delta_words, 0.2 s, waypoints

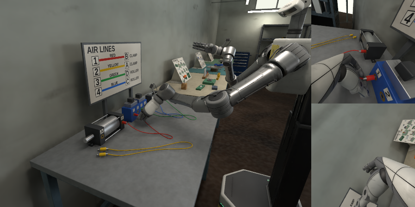R 324 34 1385, -94 -17 -29, -28 -3 96, 104, tips 9 -10 133, 25 112 135, 7 113 135, -11 113 131. L -95 451 992, -55 73 41, 37 -24 90, 7, tips 17 -34 123, 18 -68 124, 7 -47 80, -11 -43 71. Base. Camera 490, 0 35 94, 100 -1 0

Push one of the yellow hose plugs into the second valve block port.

R right 0 tipaway 0i500500500r500500500 L left 1 up 1 tipaway 0 close 6t501494500i501505500m500500500r500499500 B500500500
